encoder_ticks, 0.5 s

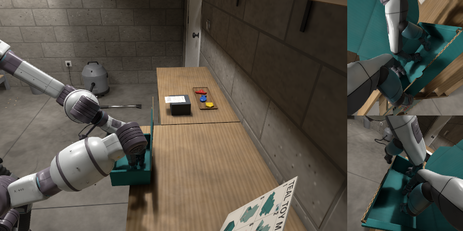R joints 58 23 -20 82 65 -93 -56, 755 -180 884, -3 -2 -100, 19 98 -2, 26, tips 21 35 153, 30 81 155, 6 82 155. L joints 66 8 -59 98 2 -109 41, 697 -68 913, -1 40 -92, -100 5 3, 72, tips 21 -14 153, 30 -105 155, 6 -107 155. Torso joints 501. Base. Camera 835 -928 1568, 8 85 -51, 100 -9 1
2707,2314,1818,2976,2785,986,1416,26,21,35,153,30,81,155,6,82,155,2798,2141,1373,3158,2069,811,2517,72,21,-14,153,30,-105,155,6,-107,155,501,0,0,2048

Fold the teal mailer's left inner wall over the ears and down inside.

2706,2311,1809,2965,2777,988,1412,33,22,35,153,31,88,156,5,87,158,2771,2247,1388,3267,2182,979,2409,74,21,-11,153,30,-105,155,6,-106,155,500,0,0,2048
